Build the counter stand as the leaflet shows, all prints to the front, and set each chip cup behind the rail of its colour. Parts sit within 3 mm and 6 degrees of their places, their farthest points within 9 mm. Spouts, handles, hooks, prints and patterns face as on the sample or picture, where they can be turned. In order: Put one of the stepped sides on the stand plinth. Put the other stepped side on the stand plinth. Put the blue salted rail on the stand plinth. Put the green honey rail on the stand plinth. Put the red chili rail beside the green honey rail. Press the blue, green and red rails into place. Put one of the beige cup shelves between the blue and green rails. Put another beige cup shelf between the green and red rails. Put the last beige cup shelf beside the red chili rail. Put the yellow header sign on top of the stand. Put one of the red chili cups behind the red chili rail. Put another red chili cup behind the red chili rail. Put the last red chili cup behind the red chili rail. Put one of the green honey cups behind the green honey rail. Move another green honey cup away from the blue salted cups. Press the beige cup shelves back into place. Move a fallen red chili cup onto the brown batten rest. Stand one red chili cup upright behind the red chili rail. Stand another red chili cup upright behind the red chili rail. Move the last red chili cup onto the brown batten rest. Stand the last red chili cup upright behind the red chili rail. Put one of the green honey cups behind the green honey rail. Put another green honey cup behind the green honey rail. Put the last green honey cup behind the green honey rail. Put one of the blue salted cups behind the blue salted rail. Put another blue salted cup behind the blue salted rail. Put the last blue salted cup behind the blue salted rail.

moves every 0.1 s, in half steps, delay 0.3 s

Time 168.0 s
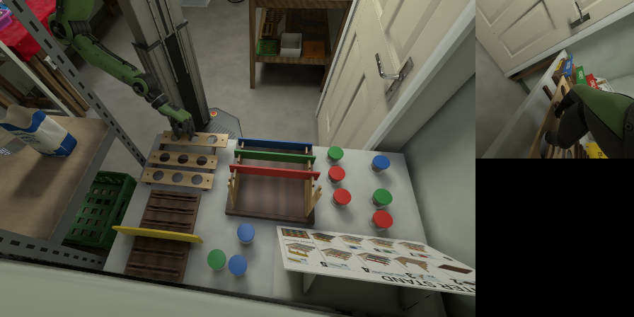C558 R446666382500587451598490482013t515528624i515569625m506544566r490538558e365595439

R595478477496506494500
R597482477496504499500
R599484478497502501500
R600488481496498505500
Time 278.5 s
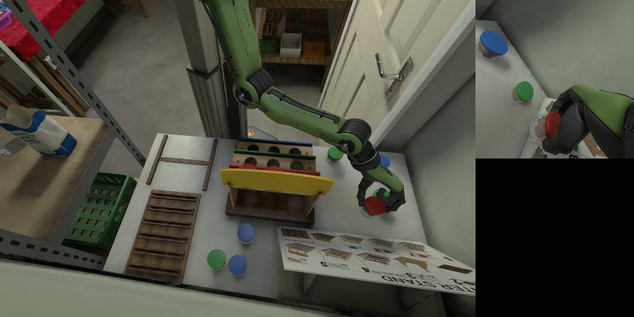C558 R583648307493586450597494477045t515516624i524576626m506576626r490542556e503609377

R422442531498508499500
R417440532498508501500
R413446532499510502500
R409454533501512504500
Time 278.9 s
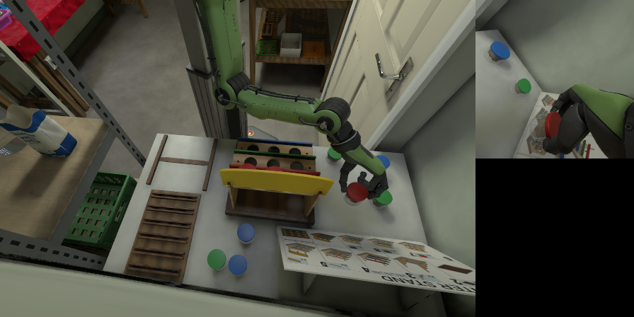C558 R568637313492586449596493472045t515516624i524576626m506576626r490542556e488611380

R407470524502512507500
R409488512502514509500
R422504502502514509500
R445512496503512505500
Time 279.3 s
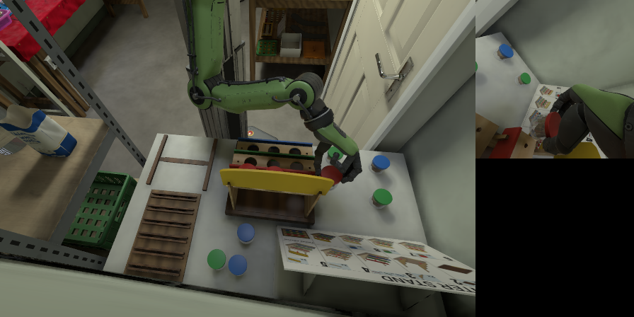C558 R549627320486586450594495465045t515516624i524576626m506576626r490542556e469609379

R470512495503508503500
R489506497
hold
hold
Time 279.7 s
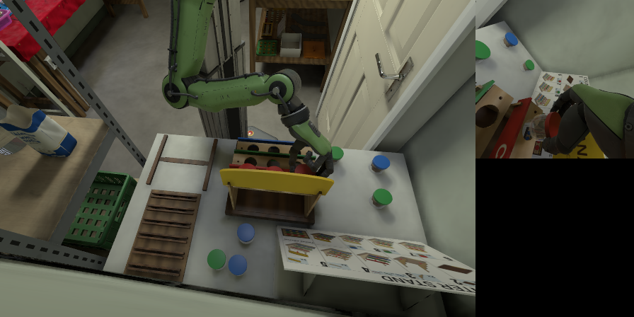C558 R536629320479586453591499458045t515516624i524576626m506576626r490542556e457604376

hold
R500500500500500500500
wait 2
R504506501502500501500
R504514501
R504518501502500499500
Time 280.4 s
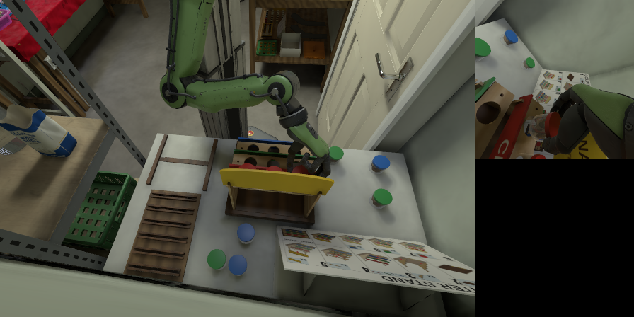C558 R536629320478586453590500457045t515516624i524576626m506576626r490542556e457604376

R502518501
R500516500
R500514500
R500510500500500500500t502512499i498493499m501494498r499501500
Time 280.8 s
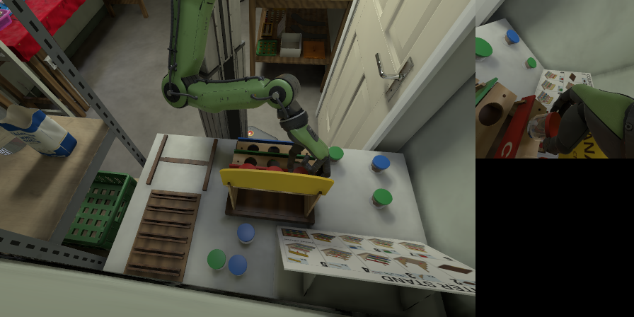C558 R537632320479587455590500457045t515516624i524576626m506576626r490542556e458605377

hold
hold
hold
hold
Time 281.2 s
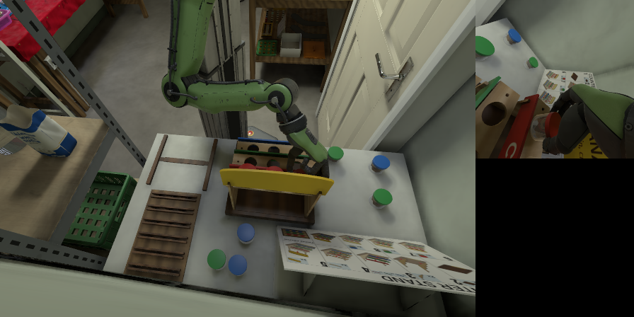C558 R536634320479587455591500458045t515516625i523576625m507576625r489543556e458605378

Rt501507499i500497499m500497499
Rt500501500i501500500m500500501
Rt500498500i500502500m500501500
Rt500497500i499503500m500503500
Rt500496500i499504500m500504499
R500500500500500500500t500496500i500504500m500505500r500499502
Rt500498500r500499505
Ri501502500r501499505
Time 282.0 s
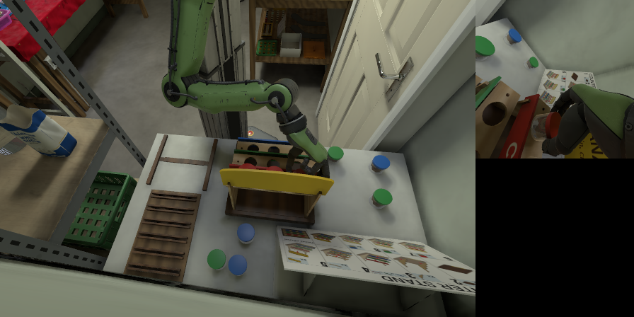C558 R536635320479587455591500457052t515512625i523579625m507579625r489543556e458605378

R502490501t500501500m499500500r501499505
R502478501498500501500r500499505
R510470501497498503500r500499504
R527472500498492508500r500499503
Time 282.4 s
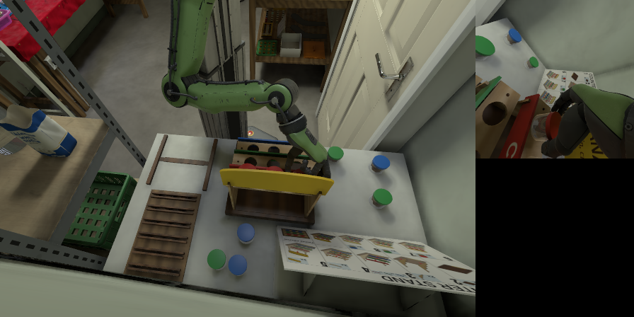C558 R536634320479587455590500457057t515511624i524582625m507582625r490542561e458605378

R554482500499486510500
R584494498503482509500
R603510497507482506500
R608528495508482500500
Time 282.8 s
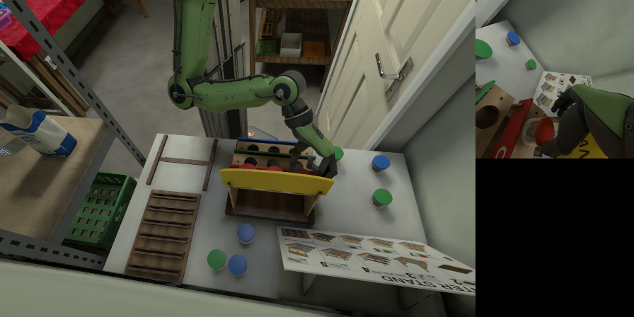C558 R542629320478585452593503462056t515511625i524582625m506582625r490540566e466608377

R604542496509484498500
R599550496509486498500
R599554498507488496500
R597556498507488496500
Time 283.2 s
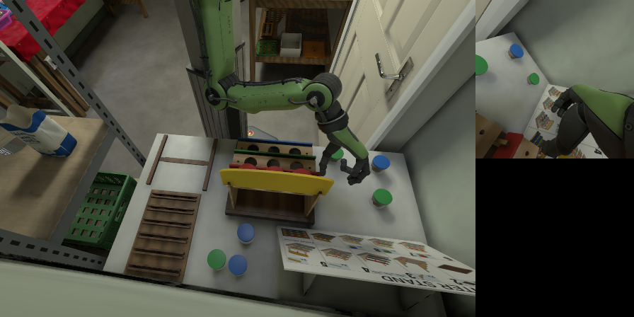C558 R563634319481587454596507474056t515511625i524582625m506582625r490540566e490611381

R594558499505488497500
R588556499505488497500
R579556501504490499500
R569554500504492501500
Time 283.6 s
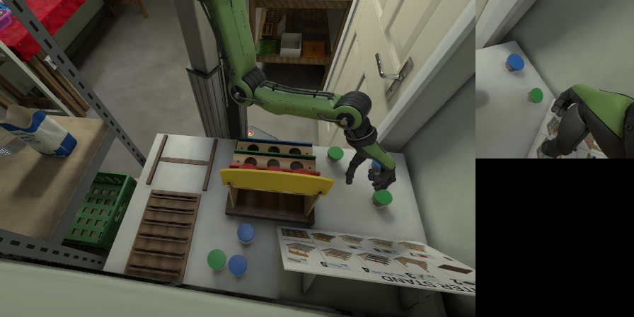C558 R584645318486589458598508483056t515511625i524582625m506582625r490540566e507609381

R559550499504492501500
R548546500502494501500
R533538502501494502500
R518528501501496502500
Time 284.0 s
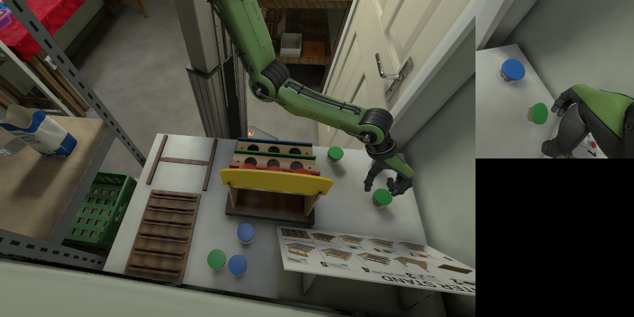C558 R598656318488591460599509490056t515511625i524582625m506582625r490540566e521603378

R508514502
R503506503
hold
hold
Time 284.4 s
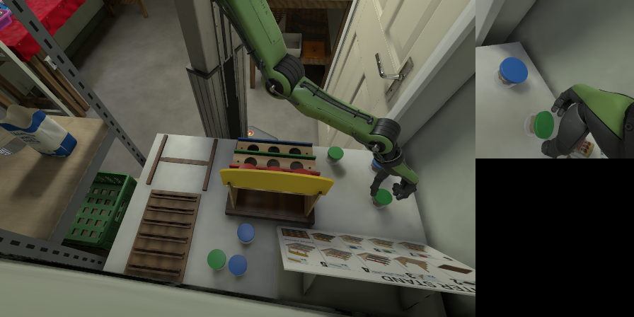C558 R603662318488591460599510493056t515511625i524582625m506582625r490540566e527599376

hold
R500506500
R502514501
R502520501
R501522502
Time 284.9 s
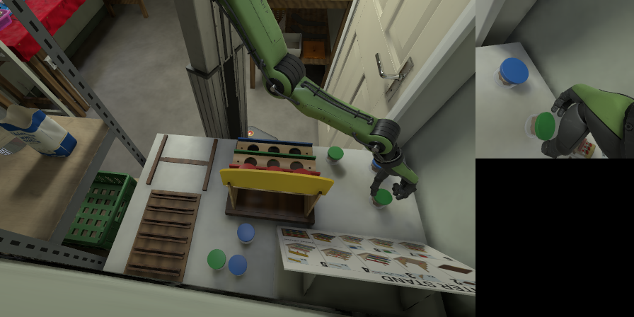C558 R603663318488591460599510493056t515511625i524582625m506582625r490540566e527599376

R500520500
R500514500
R500508500
hold
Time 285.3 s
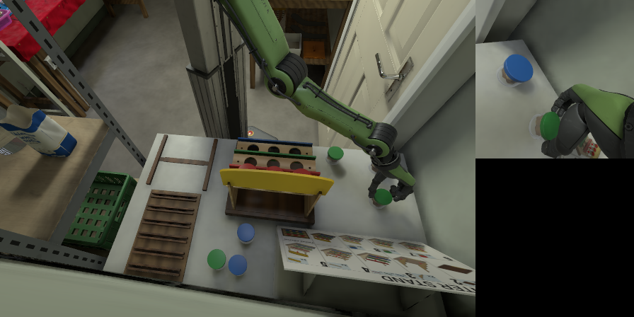C558 R604667318488591460599510493056t515511625i524582625m506582625r490540566e528598375

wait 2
Rt500505500i500495500m500495500
hold
Rt500505500i500495500m500495500
Rt500504500i500495500m500495500
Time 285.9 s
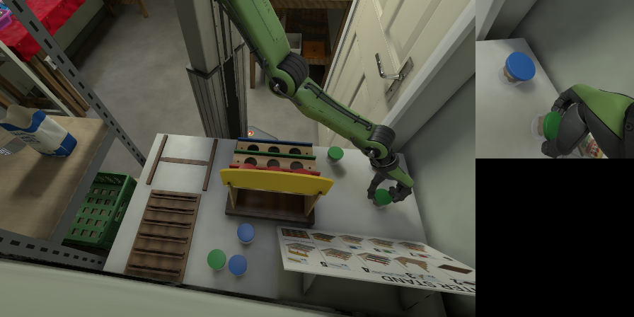C558 R604668318488591460599510493056t515512625i524582625m506582625r490540566e528597375

Rt500499500i500500499m500495500
Rt501502500i500499500m500499500
Rt501508499i500498500m500499499r500500499
Rt501513498i499495500m500497499r500500497
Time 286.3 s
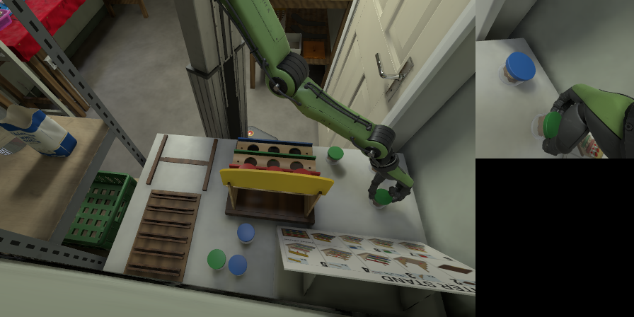C558 R604668318488591460599510493047t515515625i524577626m506576626r490540566e528597375

R500494500i499494499m500495498
R500486500t500512498i499493499m500493498r500500497
R498476501i500492499r500500497
R490472505499502496500m500494499
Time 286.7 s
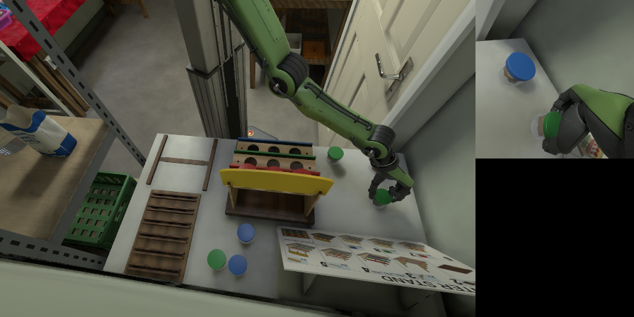C558 R604668318488591460599510493045t515517624i524577625m506576625r490540564e528598375

R481468509498506491500i499493499r500500497
R469466512499508489500
R462462516499508489500r500501497
R454462520498508491500
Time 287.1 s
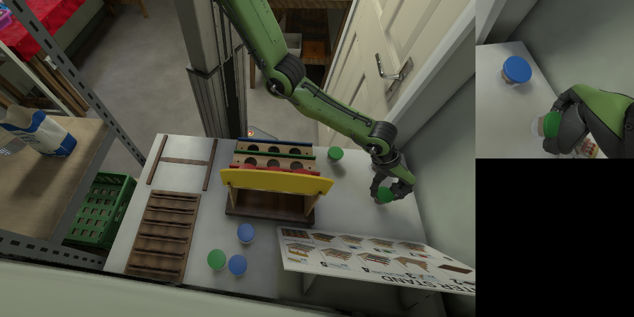C558 R603664319489591460599508492045t515517624i524576625m506576625r490540561e524602378

R445462523500508492500
R438460525500510492500r500501499
R433460528500510492500
R428460531500510494500
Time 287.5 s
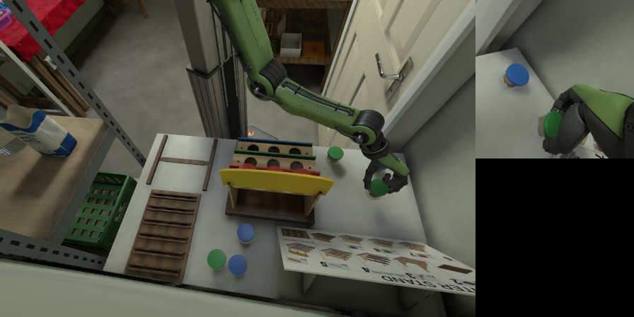C558 R594656323494591460599501486045t515516624i524576625m506576625r490541557e512609385

R421460533500510494500r500501499
R414458535500510494500
R410460536501510496500
R406462535501510498500
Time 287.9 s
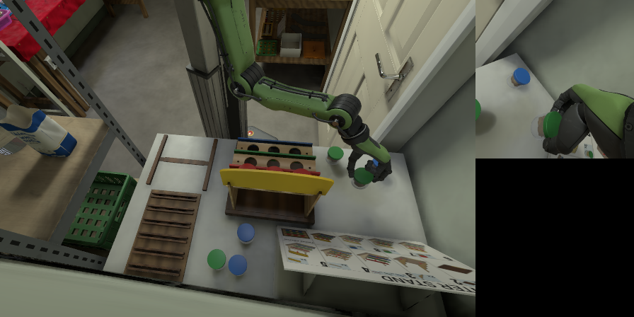C558 R580647329496592460598495479045t515516624i524576625m506576625r490542557e496614392

R405466532499510498500
R402472529498508499500
R398480526498506501500
R396486521496504505500
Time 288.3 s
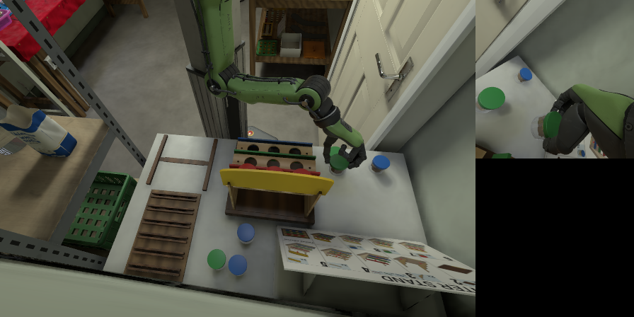C558 R561639337496592461596492472045t515516624i524576625m506576625r490543556e476614397

R396492519498502508500
R395496515499500510500
R398500511498496512500
R403504509500492513500
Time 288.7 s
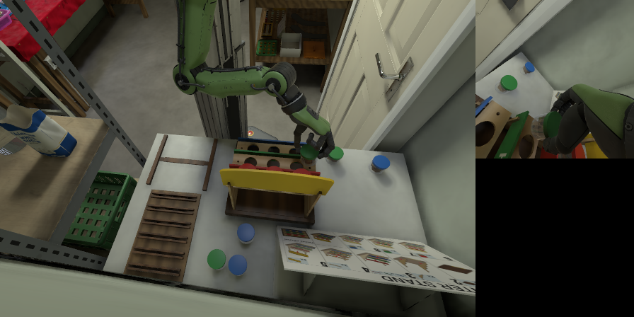C558 R540635342493591459595493468045t515516624i524576625m506576625r490543556e451607395

R410510507502490515500
R420512503504488516500
R433512501506486514500
R446512500507484512500
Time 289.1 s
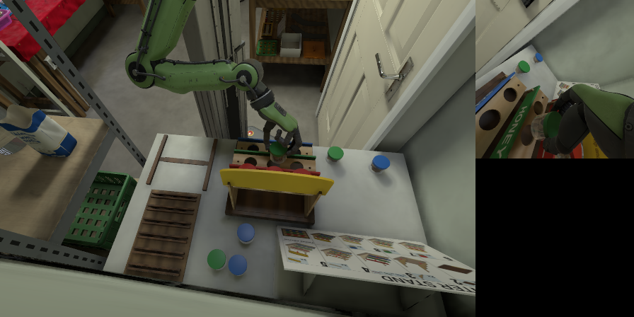C558 R519636344487590458596500472045t515517624i524576625m506576625r490543556e427587381

R460512501507486511500
R477508501507490506500
R489504501505494504500
R496500501
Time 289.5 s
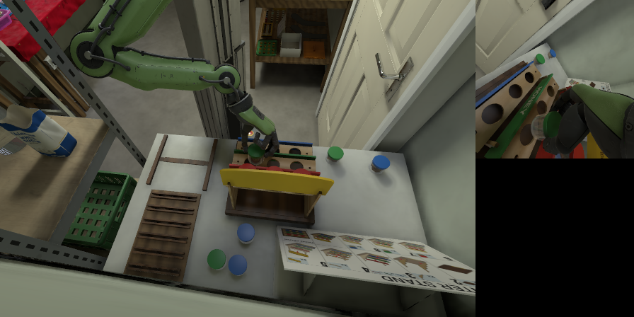C558 R506638344483590460598511483045t515517624i524576625m506576625r490543556e421565364

hold
hold
hold
hold
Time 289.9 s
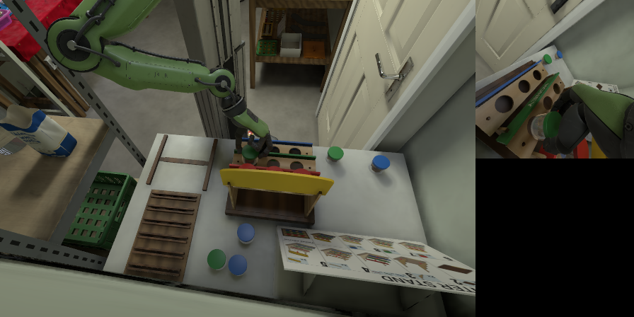C558 R503639345483591462598513487045t515517624i524576625m506576625r490543556e421560359

R502506501501500498500
R502510501499500498500
R502512501499500498500
R502512501499500498500
R502514501499500498500
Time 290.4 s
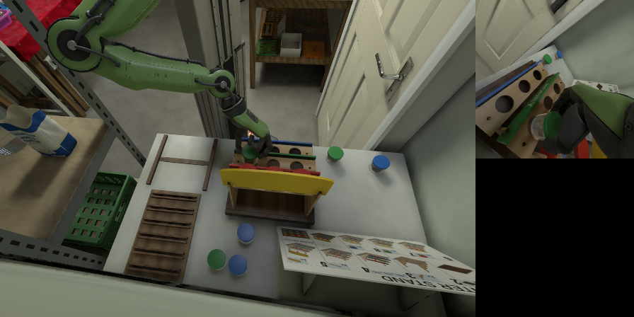C558 R503640345483591462598512486045t515517624i524576625m506576625r490543556e421561361

R502514501
R500512500
R500510500498500499500
R500508500
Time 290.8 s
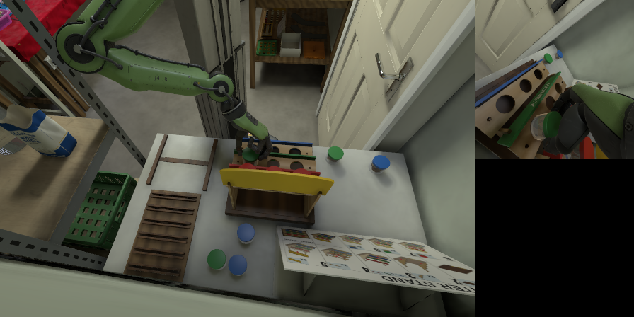C558 R504643345485591461598511486045t515517624i524576625m506576625r490543556e420566366

hold
hold
hold
hold
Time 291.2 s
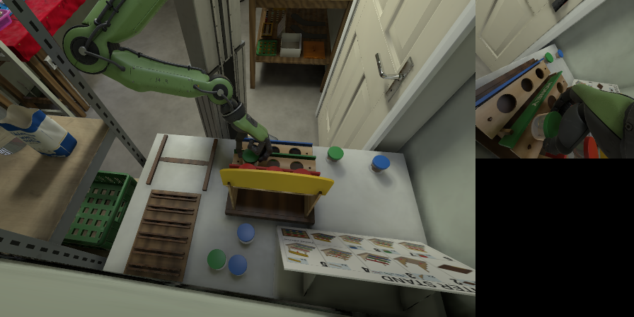C558 R504644345485591460599510486045t514516624i523576625m506575625r490543556e419568369

Rt501506500i500497500m500497500
Rt500501500i500501500m500500501
Rt500499500i500502500m500502500
Rt500498500i500503500m500503500
Rt500497500i500504500m500504499
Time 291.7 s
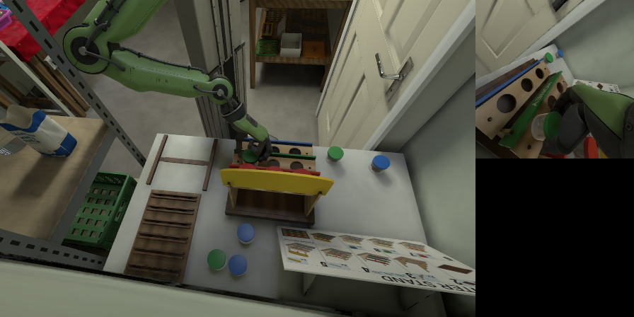C558 R504644345485591460599510486046t514515624i524576625m506576626r490543556e419568369

Rt500496500m500504500
Rt500498500m500504500r500499503
Ri500501500m500502500r500499505
R499494502t501500500r500499505
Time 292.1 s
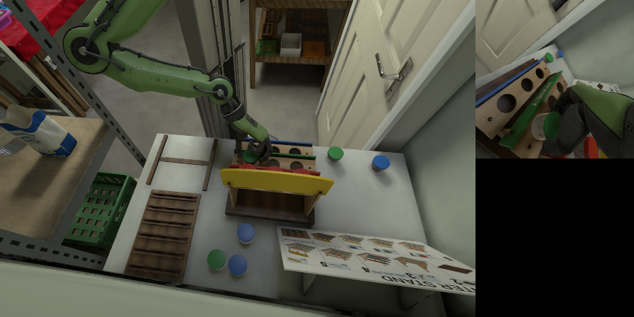C558 R504644345485591460598510486052t514513624i524580625m506579625r490543556e419568369

R501486502502500501500r500499506
R502476499501500502500r500499505
R506464493r500499504
R518452480498498501500
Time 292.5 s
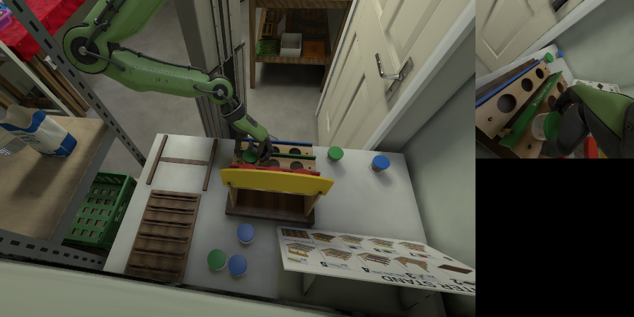C558 R504644345485591461598510486056t515511624i524582625m506582625r490542561e419567367

R536440463492496500500
R547432447487498496500
R554430439485500495500
R551428436483504493500
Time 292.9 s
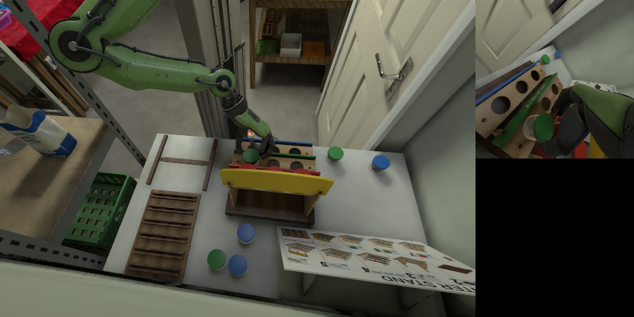C558 R506635342484590460598512487056t515511624i524582625m506582625r490540566e425556352

R547426435479508492500
R537426434477514493500
R523428432475520494500
R503440426476526497500
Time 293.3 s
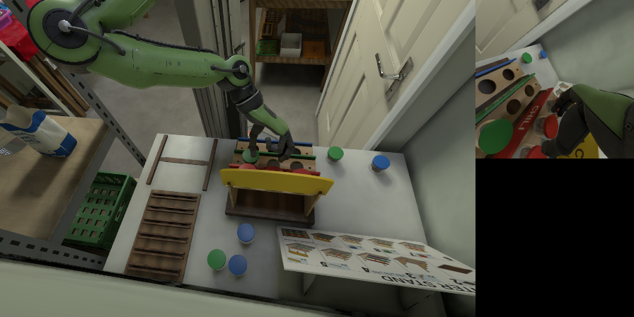C558 R517621329487586450599506485056t515511624i524582625m506582625r490540566e437541336

R484462422478532498500
R466492419483532501500e506492495
R447522413491534503500e502498499
R435550410499532504500e500502500
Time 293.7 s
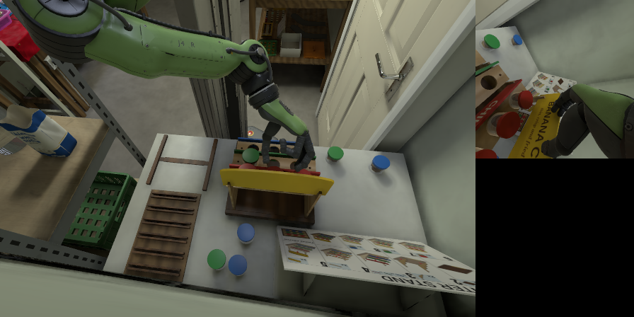C558 R520607314481577439595499469056t515511624i524582625m506582625r490540566e444531331

R433564424504526499500e495508503
R434568443509522498500e492514506
R434570455512520495500e487518509
R433574465516518490500
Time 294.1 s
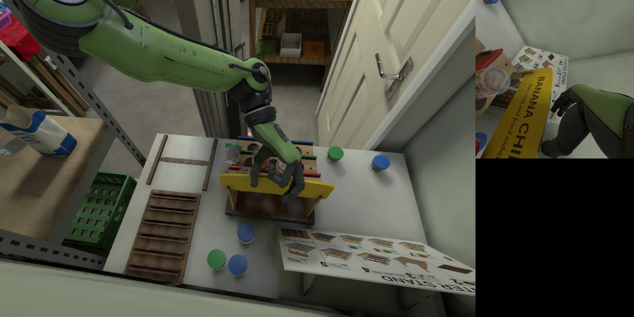C558 R509612297467574441586498449056t515511624i524582625m506582625r490540566e444532331

R431580473520518487500
R430584483522516482500
R433584493523516480500
R438584504520516475500
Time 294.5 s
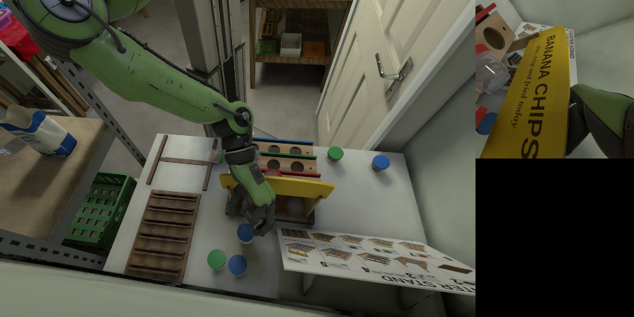C558 R495628288463581454578499437056t515511624i524582625m506582625r490540566e440537334

R447582511517518472500
R457580510513520470500
R469574507510520474500
R480560504506516479500
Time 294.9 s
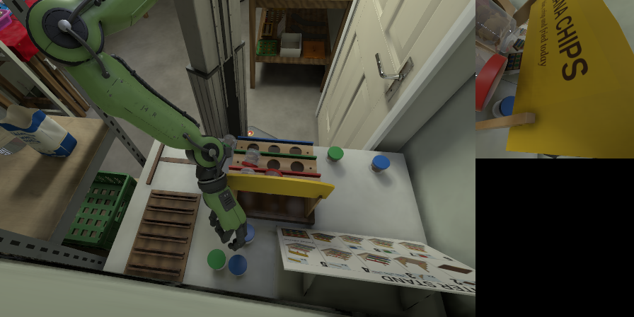C558 R481646288473592471569498428056t515511624i524582625m506582625r490540566e430552346

R491542503502512486500
R498524501500508492500
hold
R500502500
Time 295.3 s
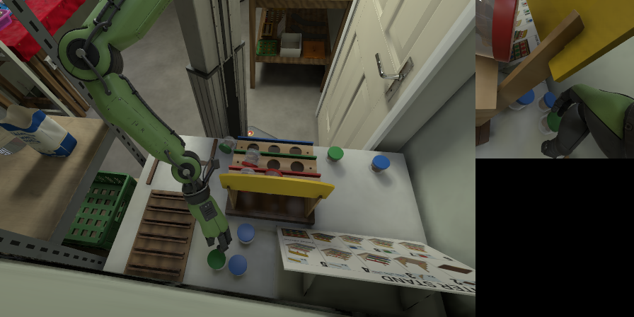C558 R476660290486597480559492420056t515511624i524582625m506582625r490540566e427567356

R500500500500500500500
hold
hold
R495498503500496500500
R488498505502490499500
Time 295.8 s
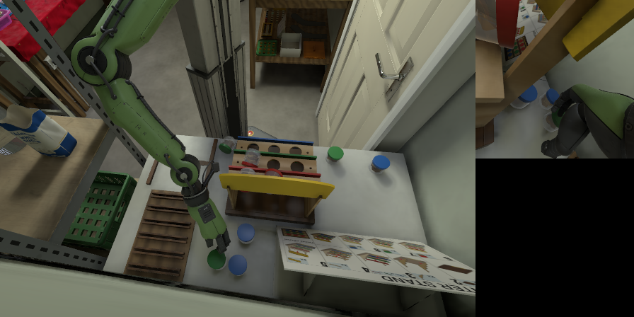C558 R476663290488598481557491418056t515511624i524582625m506582625r490540566e427569357

R479496508506482500500
R471492512509476498500
R464490516513472500500
R459490519515468498500
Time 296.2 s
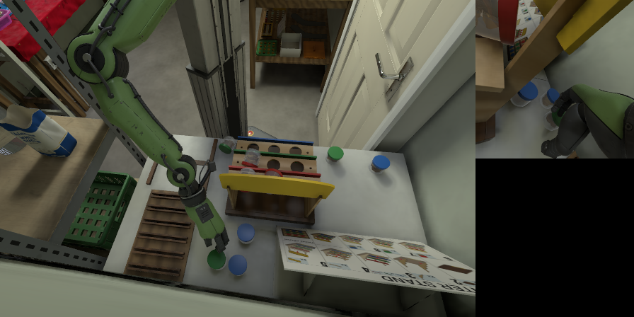C558 R473662291490598482562492422056t515511624i524582625m506582625r490540566e426566356

R458488521517468499500
R458486521517470499500
R456484522519470499500
R455482524519472499500
